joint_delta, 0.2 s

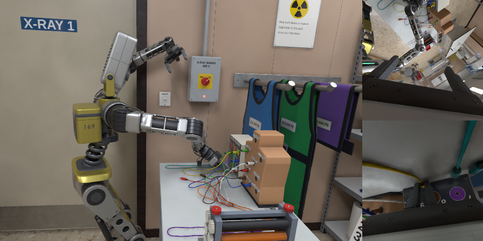R joints 86 31 -121 83 -148 68 116, 609 -267 836, 66 -43 -61, 55 84 0, 11. L joints 143 19 -118 48 0 94 -111, 438 46 1391, -10 -78 -62, 51 -58 64, 110. Torso joints 398. Base. Camera -197 -1172 1385, 47 85 -23, 88 -48 4

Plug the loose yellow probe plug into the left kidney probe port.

R502487508511506524504489 L500501500501500500500500 B500500500
